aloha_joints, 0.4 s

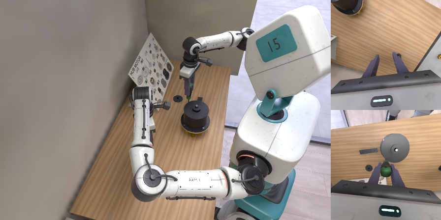R joints 108 29 -88 92 -74 100 -121, 462 -116 234, 0 0 -100, -9 100 0, 33. L joints 115 44 -99 97 109 -97 103, 460 220 226, 0 0 -100, -77 64 0, 50. Torso joints 373. Base. Camera 54 625 1052, 40 -52 -75, -82 -57 -4
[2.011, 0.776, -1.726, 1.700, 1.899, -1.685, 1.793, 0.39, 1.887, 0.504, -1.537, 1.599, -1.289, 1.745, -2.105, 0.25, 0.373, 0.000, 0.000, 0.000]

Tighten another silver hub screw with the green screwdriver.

[2.012, 0.774, -1.726, 1.697, 1.900, -1.688, 1.792, 0.39, 1.927, 0.506, -1.599, 1.593, -1.251, 1.705, -1.469, 0.00, 0.372, 0.000, 0.000, 0.000]
